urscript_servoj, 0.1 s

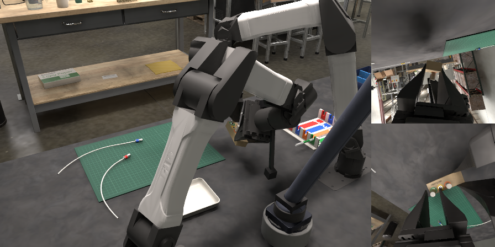R joints 37 16 91 71 90 -22, 321 -125 96, 3 2 -100, -86 52 -2, 28. L joints 79 29 93 36 144 39, 259 -98 59, 84 -6 -54, 30 89 35, 31. Camera -334 463 581, 73 -46 -51, -54 -84 -1
servoj([0.6473, 0.2804, 1.5849, 1.2388, 1.5776, -0.3821]) # right
rq_move(161) # right
servoj([1.3834, 0.5047, 1.6241, 0.6316, 2.5146, 0.6759]) # left
rq_move(148) # left

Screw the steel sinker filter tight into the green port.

servoj([0.6469, 0.2808, 1.5836, 1.2388, 1.5703, -0.3717]) # right
rq_move(182) # left
